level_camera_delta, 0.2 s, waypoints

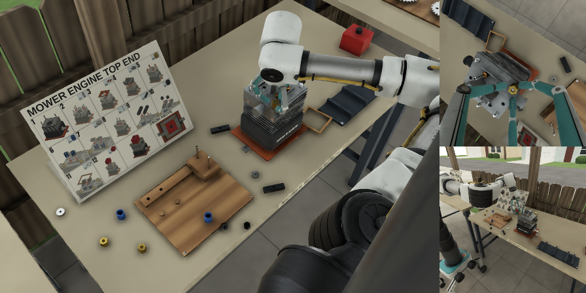R 151 816 801, 8 96 28, -68 26 -69, 29, tips 0 -21 200, 18 10 200, -19 11 199. Base. Camera 1024, 0 79 62, 100 0 0

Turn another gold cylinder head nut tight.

R500503500490381465501t500500499i500500500m500501500 B500500500
